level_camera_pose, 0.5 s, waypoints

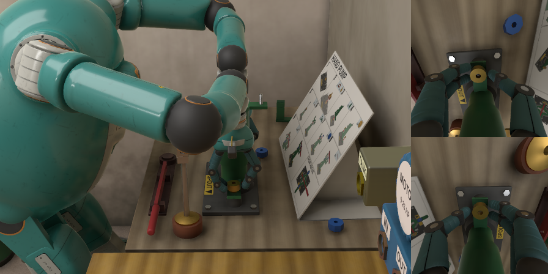R 36 691 1178, 1 100 0, -100 1 1, 32, tips 0 -25 145, 12 24 146, -12 24 147. L 44 692 1350, 1 100 1, 99 0 -17, 31, tips 0 24 145, 12 -23 146, -12 -24 146. Base. Camera 757, -2 44 90, 100 4 0
R509673544501600500400501501032t500500500i500500500m500500500 L511673587501600501599500483031t500500500i500500500m500500500 B500500500

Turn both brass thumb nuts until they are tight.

R509673545501600501433501426019t500508500i500493500m500493500 L511673588500600501579499562008t500493500i500506500m500507500
